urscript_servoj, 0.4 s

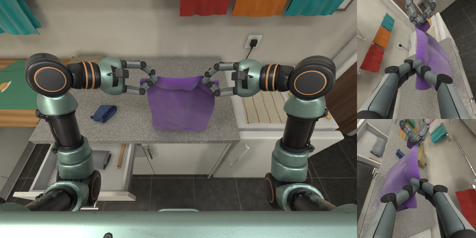R joints 20 12 136 60 -96 20, 478 -85 507, 47 75 -46, 69 0 72, 0, tips 0 -4 145, 12 -5 143, -12 7 147. L joints 21 8 135 57 -99 18, 481 77 510, 47 -76 -46, -69 1 -72, 0, tips 0 5 146, 12 3 144, -12 -7 148. Torso joints 840. Base. Head 0 56. Camera 125 0 829, 56 0 -83, 0 -100 0
servoj([0.3450, 0.2079, 2.3661, 1.0418, -1.6669, 0.3417]) # right
rq_move(255) # right
set_thumb([0.000, -0.004, 0.145]) # right
set_index([0.012, -0.005, 0.143]) # right
set_middle([-0.012, 0.007, 0.147]) # right
servoj([0.3682, 0.1369, 2.3540, 0.9977, -1.7212, 0.3205]) # left
rq_move(255) # left
set_thumb([0.000, 0.005, 0.146]) # left
set_index([0.012, 0.003, 0.144]) # left
set_middle([-0.012, -0.007, 0.148]) # left
set_torso([0.840])
set_base([0.000, 0.000, 0.0000])
set_head([-0.0003, 0.9798])

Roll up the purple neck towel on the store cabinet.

servoj([0.3842, 0.1772, 2.3294, 1.0126, -1.6961, 0.3291]) # right
set_thumb([0.000, 0.025, 0.125]) # right
set_index([0.012, -0.019, 0.134]) # right
set_middle([-0.012, -0.019, 0.132]) # right
servoj([0.3957, 0.1222, 2.3235, 0.9766, -1.7351, 0.3101]) # left
set_thumb([0.000, -0.025, 0.125]) # left
set_index([0.012, 0.021, 0.132]) # left
set_middle([-0.012, 0.023, 0.132]) # left
